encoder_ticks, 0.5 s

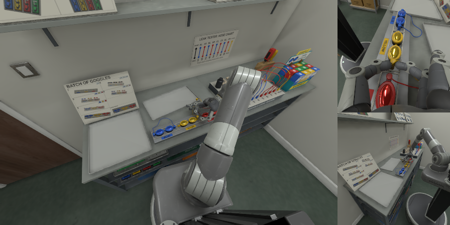R joints 42 55 1 82 -10 111 -107, 480 -197 876, -21 79 -57, 96 29 5, 8, tips 0 -18 158, 30 106 172, 0 14 161, -30 102 174. Torso joints 728. Base. Camera 14 138 1591, 61 -15 -78, -24 -97 0
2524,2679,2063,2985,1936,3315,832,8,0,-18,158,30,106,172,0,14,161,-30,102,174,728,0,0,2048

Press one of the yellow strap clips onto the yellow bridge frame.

2542,2678,2053,3012,1991,3294,858,0,0,-12,155,30,108,171,0,5,156,-30,108,170,728,0,0,2048
